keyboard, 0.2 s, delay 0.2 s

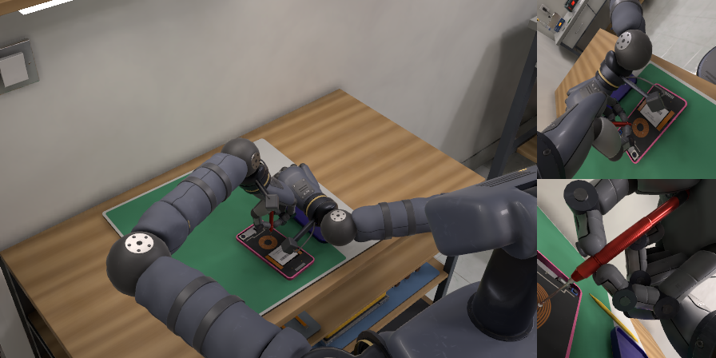R 45 961 1072, -26 64 73, -52 -73 45, 0, tips 35 65 102, 21 42 64, 5 40 64, -10 38 59, -22 38 55. L 25 951 928, -19 98 -3, -86 -18 -48, 0, tips 17 -36 107, 18 -57 108, 6 -45 63, -11 -43 56, -22 -42 51. Base. Camera 1796, 2 66 75, 100 -2 0

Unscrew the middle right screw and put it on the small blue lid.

L> s1 q7
